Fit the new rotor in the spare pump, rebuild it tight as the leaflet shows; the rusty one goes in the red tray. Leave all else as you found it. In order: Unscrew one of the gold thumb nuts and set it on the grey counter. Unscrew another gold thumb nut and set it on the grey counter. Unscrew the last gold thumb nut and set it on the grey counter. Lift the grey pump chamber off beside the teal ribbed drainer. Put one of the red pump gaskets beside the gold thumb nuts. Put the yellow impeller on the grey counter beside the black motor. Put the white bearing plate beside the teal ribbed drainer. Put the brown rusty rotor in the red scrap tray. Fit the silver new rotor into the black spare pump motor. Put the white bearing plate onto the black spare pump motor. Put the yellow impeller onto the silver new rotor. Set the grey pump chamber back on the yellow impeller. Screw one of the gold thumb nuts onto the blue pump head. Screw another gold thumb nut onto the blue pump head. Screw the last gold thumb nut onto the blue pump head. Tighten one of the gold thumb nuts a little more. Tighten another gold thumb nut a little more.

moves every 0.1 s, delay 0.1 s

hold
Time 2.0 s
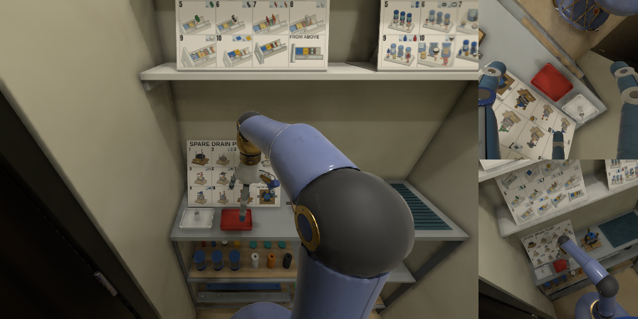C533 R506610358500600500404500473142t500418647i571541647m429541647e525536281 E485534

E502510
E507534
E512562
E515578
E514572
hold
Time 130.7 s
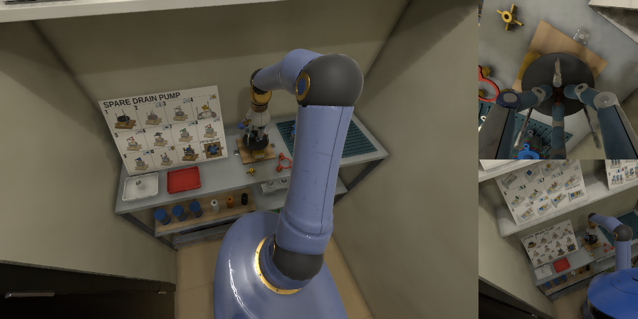C554 R515645386500600500476500597020t500482647i515509647m484509646e533543318 E489555

hold
Rt500505500m504498500
Rt500506500i495497500m504498500
Rt500505500i495497500m504498500
Rt500505500i495497500m504497500
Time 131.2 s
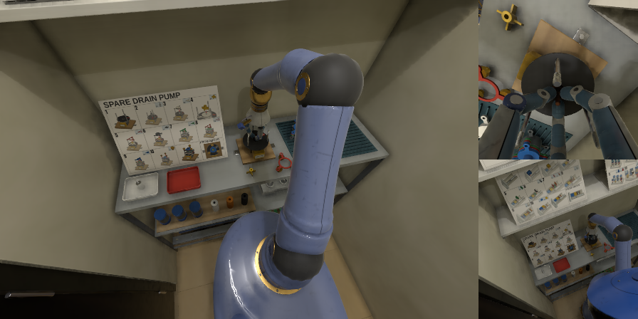C554 R515645386500600500476500597007t500489647i510506647m489507647e533543318 E489555

Rt500506500i495497500m504497500
Rt500502499i497498498m502499499
Rt500505497i493496495m506497496
Rt500508494i489493492m510494493
R500495500t500509494i488493492m511494493
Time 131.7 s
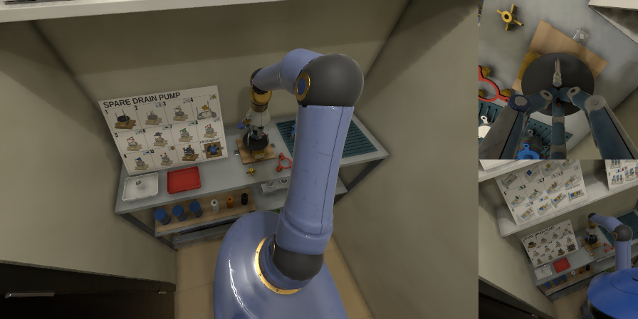C554 R515645386500600500476500597002t500492647i507504647m491505647e533543318 E489555

R500484500t500509495
R500475500t500507496i490495494m509495495
R500471500t500506497i492496495m507496496
R500470500i492495495m508496496
R500470500t500507497i491495495m509495495
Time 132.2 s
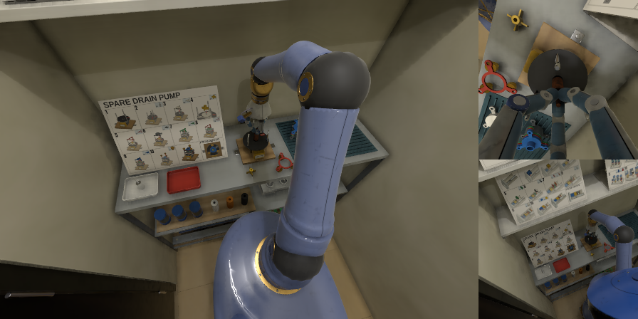C554 R515635386500600500475500597001t500492646i507504647m491505646e533541314 E489555

R492474497t500508496i489494494m510494494
R477481492
R460488487i489494493m511494494
R446493483
R439497480
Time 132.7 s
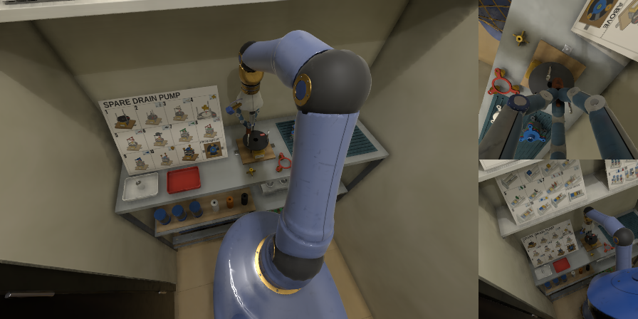C554 R504625382500600500476500597001t500492646i506504647m491505646e530538309 E489555

R437499477
R439500474
R440500471
R442499467
R445499464
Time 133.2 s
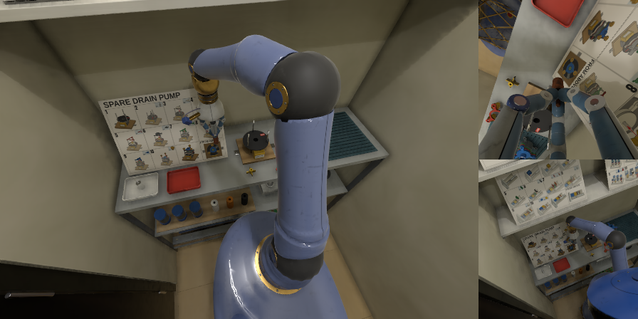C554 R472624368501600500476500597001t500492646i506504646m491505646e520538307 E489555

R447503462
R448509461e483503500
R454522465
R465539472
R477546481
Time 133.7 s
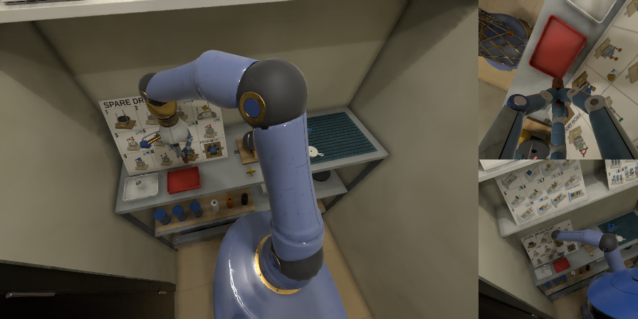C554 R446631349501600500476500597001t500492646i506504646m491505646e510540306 E489555

R488544490
R496534497
R500524500
R501517500
R501514500
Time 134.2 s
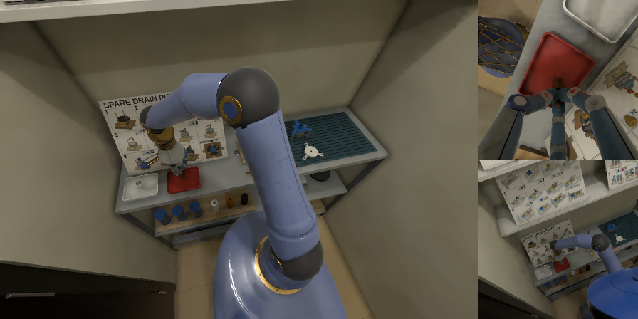C554 R442649345500600500476500597001t500492646i506504646m491505646e502545312 E489555

R501511500
hold
R500501500
hold
hold
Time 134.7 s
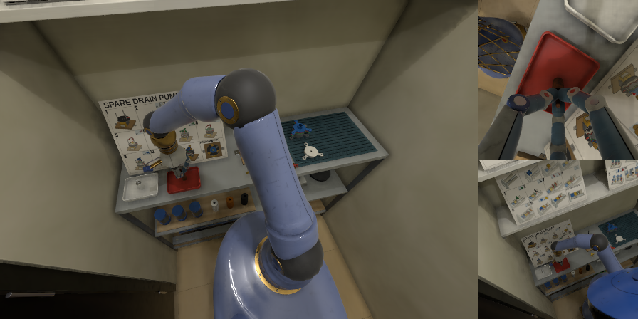C554 R442653345500600500476500597001t500492646i506504646m491505646e501546313 E489555

Rt500504498i495497497m505497497
Rt500501500i500500501m501500500
Rt500499500i501500500m499500500
Rt500498500i501501500m499501500
Rt500498499i501501499m498501499
Rt500497500i502502500m498502500
Rt500492500i507504500m493504500
Rt500493500i507504500m494503500
Rm497502500
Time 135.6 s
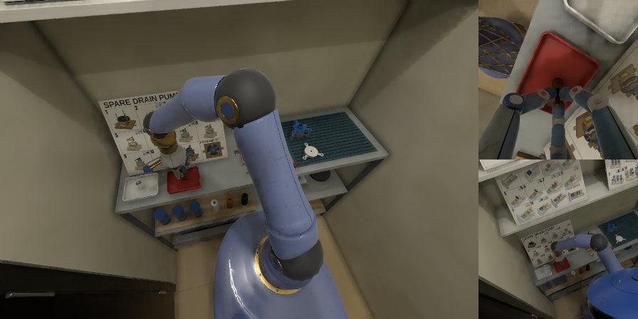C554 R442653345500600500476500597010t500487647i510506647m488507646e501546313 E489555

hold
hold
hold
R500492500
R500479500
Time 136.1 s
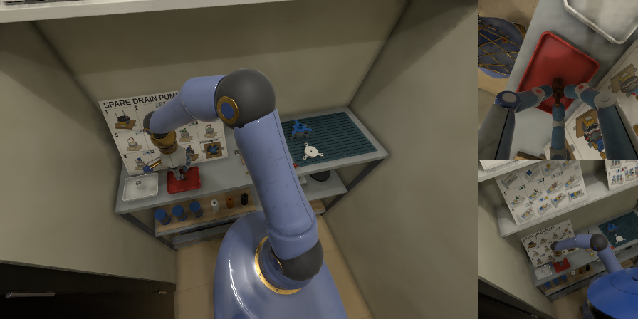C554 R442653345500600500475500597020t500482646i515509647m485509646e501546313 E489555

R494469498500498500500
R483464496500495500500
R466470491500492500500
R450481487500491500500
R439492484500491500500
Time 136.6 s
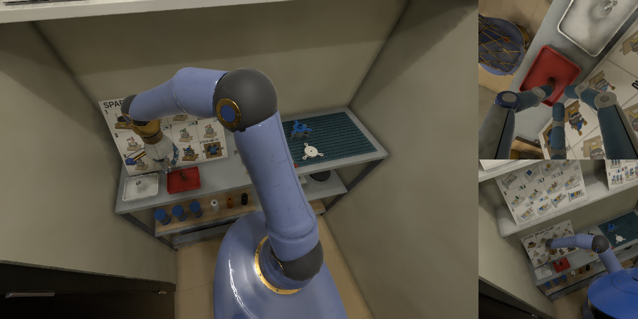C554 R432638343500600500468500595020t500482646i515509647m485509646e501544310 E489555

R435500482500492500500
R441509484500492500500
R451519486500492500500
R468523491500493501500
R485520495
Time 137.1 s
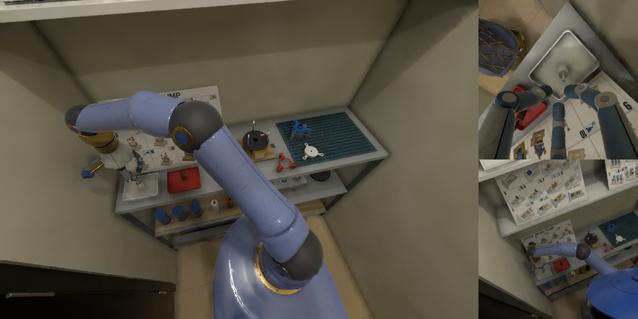C554 R403641334501600499454501589020t500482646i515509647m485509646e480560311 E489555

R497512499501499501500
R500505500
hold
hold
R502502502
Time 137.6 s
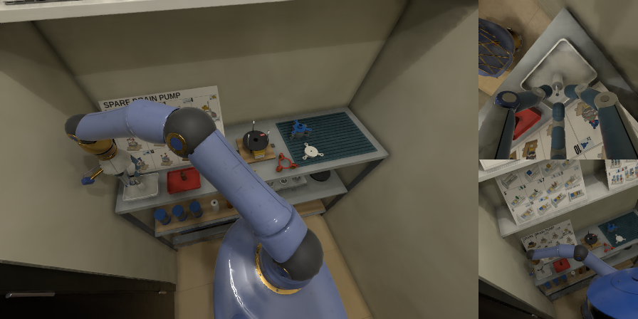C554 R401646334500600500452500588020t500482646i515509647m485509646e476563312 E489555

R502505503
R502509502e501504506
R501512501
R501513500
R500513500
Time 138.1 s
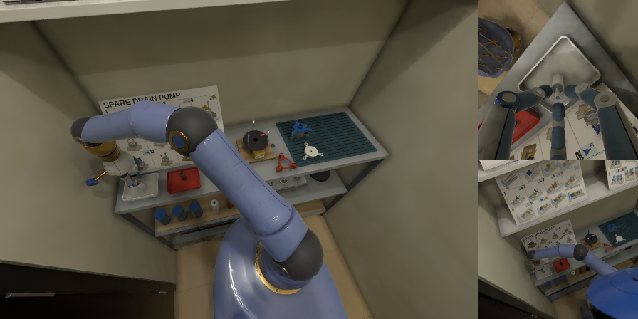C554 R402650335500600500453500588020t500482646i515509647m485509646e476565313 E489555

R500508500
hold
hold
hold
Rt500502500i498499500m501499500
Rt500505500i496497500m503498500
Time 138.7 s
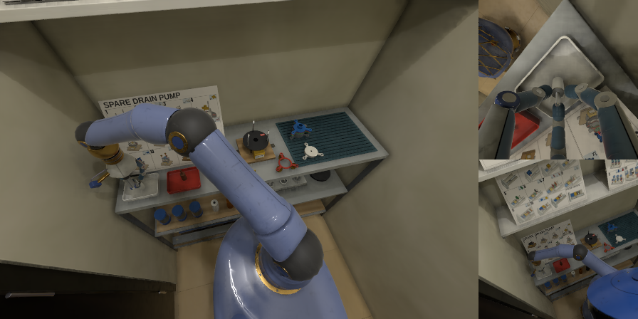C554 R402652335500600500452500588020t500482646i515509647m485509646e476566314 E489555

hold
Rt500505500i495497500m504498500
Rt500505500i495498500m504498500
Ri495498500m504498500
Rt500505500i495497500m504497500
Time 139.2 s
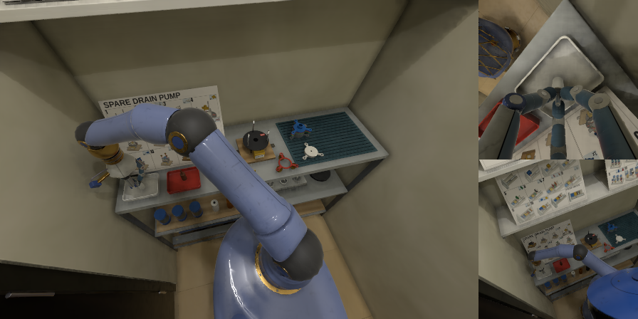C554 R402652335500600500452500588007t500489646i510506647m489507646e476566314 E489555

Rt500505500i495497500m504497500
Rt500501500i498499499m501499500
Rt500503497i494496495m505497496
Rt500507495i490494492m509494493
Rt500509495i489493493m511494493
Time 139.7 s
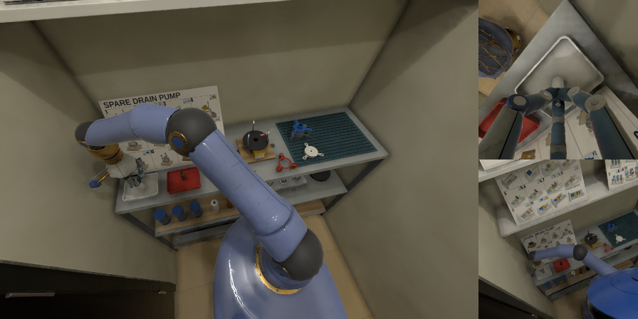C554 R402652335500600500452500588002t500491647i507504647m491505646e476566314 E489555

R500498500i490494494
R500490500t500508496i490495494
R501479500
R504465502500501500500
R509455506500503500500
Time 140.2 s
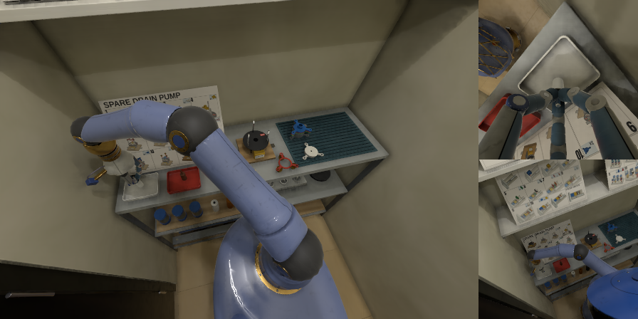C554 R402647335500600500453500588001t500492646i507504646m492505646e477564313 E489555

R521452513500504500500
R534457519499504500500
R544468526499503500500
R551480530500503499500
R555490533500503499500
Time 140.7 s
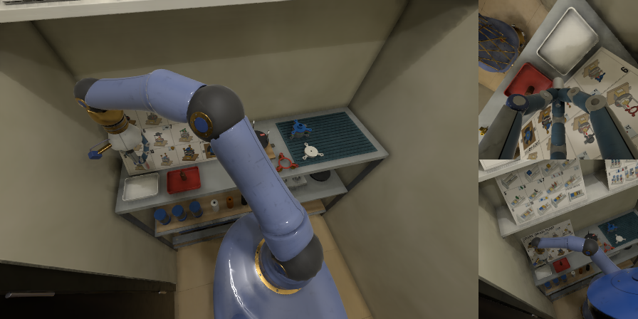C554 R417626344499600500458499591001t500492646i507504646m492505646e489553312 E489555

R556495532499503499500
R556498531499503499500
R557499531500503499500
R557500529500503500500
R558500527500503500500
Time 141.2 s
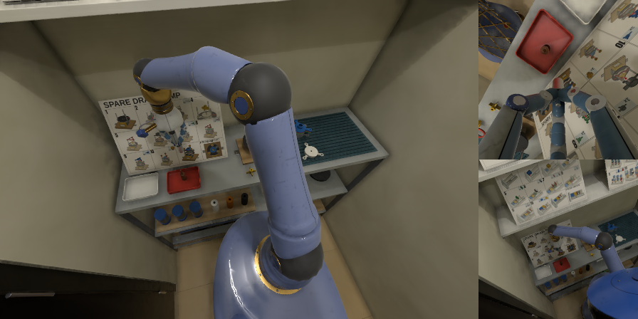C554 R446625361499600500463500593001t500492646i507504646m492505646e506544312 E489555

R558499525500503499500e528493498
R560499524500503499500
R560500522500503499500
R560499521500503499500
R560499520500503499500
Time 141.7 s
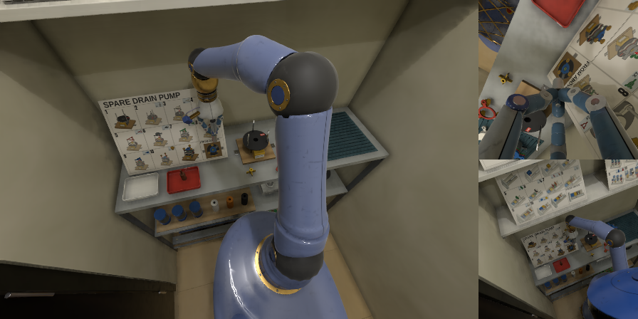C554 R477625373499600500468500595001t500492646i507504646m492505646e520539310 E489555

R561500519500504499500
R561501518
R560503517500503500500
R551506514500503500500
R541510512500503499500
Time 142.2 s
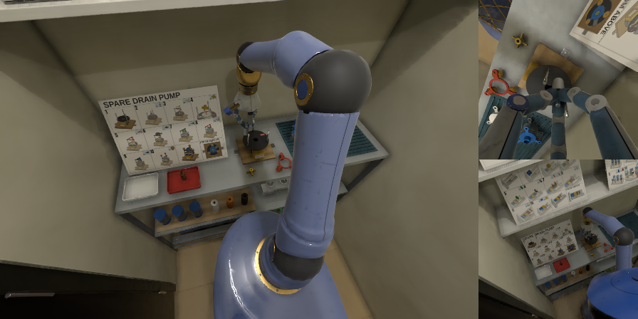C554 R507626383499600500474500596001t500492646i507504646m492505646e530538310 E489555

R522515507
R507518503
R500518499
R499516499
R500510500
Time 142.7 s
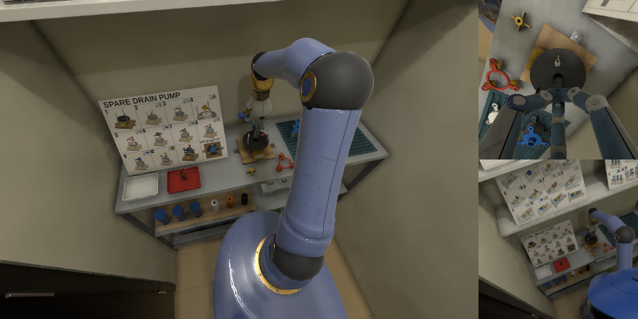C554 R516634385500600500475500597001t500492646i507504646m492505646e534540313 E489555

hold
hold
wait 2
R499500499
R499502498
R499504498
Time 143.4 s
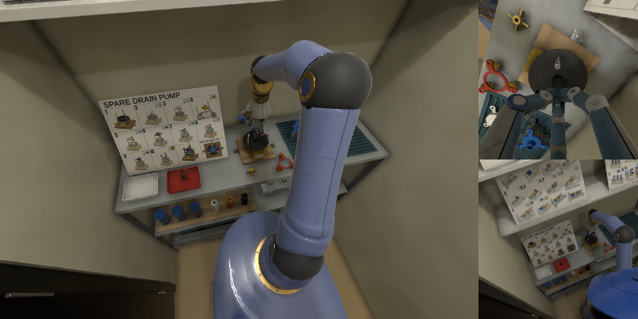C554 R515636385500600500475500597001t500492646i507504646m492505646e533541314 E489555

R500505500
R500505500
R500505500
R500506499
R501506500
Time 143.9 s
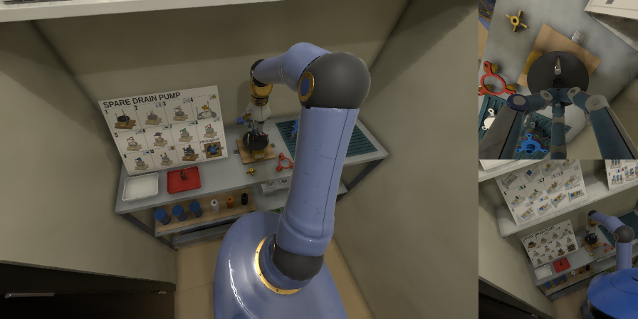C554 R515638385500600500475500597001t500492646i507504646m492505646e533541315 E489555

R501506500
R500505500
R500505500
R500505500
R500506500
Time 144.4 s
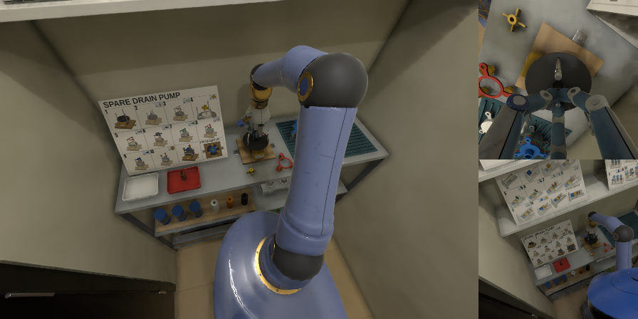C554 R515641385500600500475500597001t500492646i507504646m492505646e534542316 E489555

R500506500
R500505499
R500505499
R500506500
R500505500
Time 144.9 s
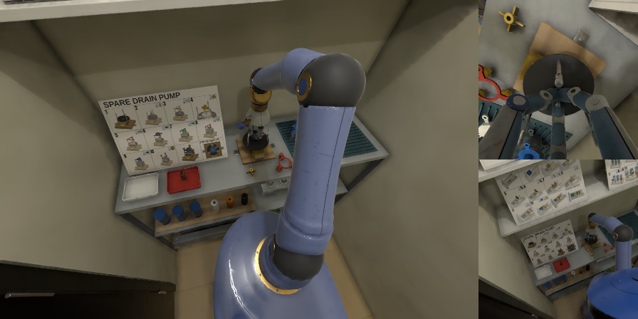C554 R515645385500600500475500597001t500492646i507504646m492505646e533543317 E489555

R500503500
R500499500i491495495m510494494
R500499500
hold
hold
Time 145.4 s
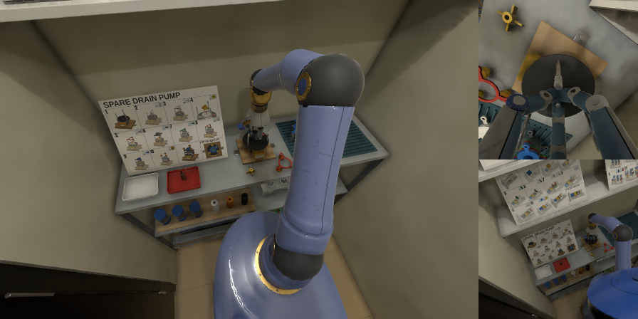C554 R515645385500600500475500597001t500492646i507504646m492505646e533543317 E489555

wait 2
Rt500505498i494497497m506496497
Rt500501500i499499500m501499500
Rt500499500i501500500m499500500
Rt500498500i501501500m499501500
Rt500498499i502501499m498501499
Rt500497499i502501499m498501499
Rt500493500i508504500m493504500
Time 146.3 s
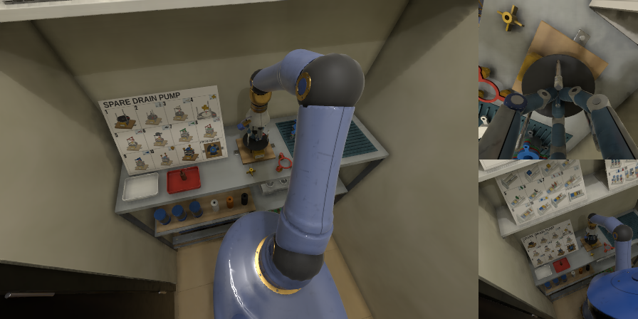C554 R515645385500600500475500597006t500490646i508505646m490506646e533543317 E489555

Rt500487501i512507501m489506501
Rt500483501i516509501m485509501
Rt500481500i517510500m483510500
Rt500481500i517510500m483510500
Rt500485500i514508500m487508500
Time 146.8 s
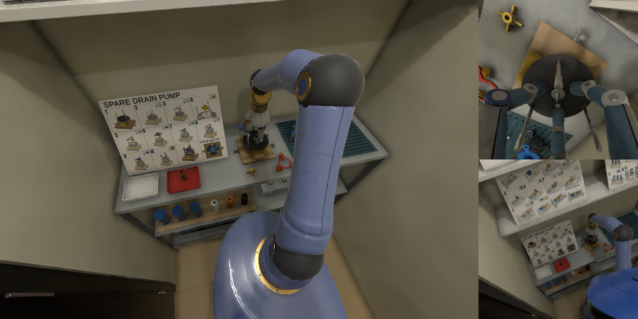C554 R515645385500600500475500597045t500469647i526515647m473516646e533543317 E489555

Rm492504500
hold
hold
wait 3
R500496500
R500488500
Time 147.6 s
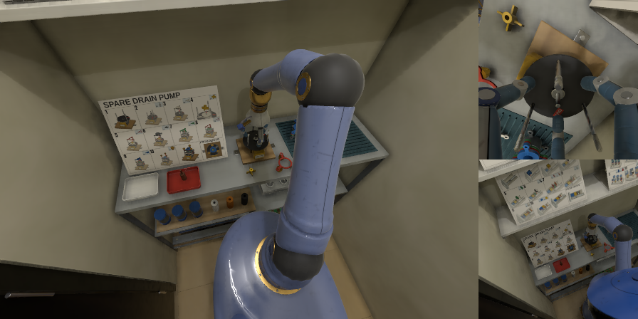C554 R515645385500600500475500597070t500457647i537521647m463521646e533543317 E489555

R500479500
R500472500
R500469500
R500470500
R506473500
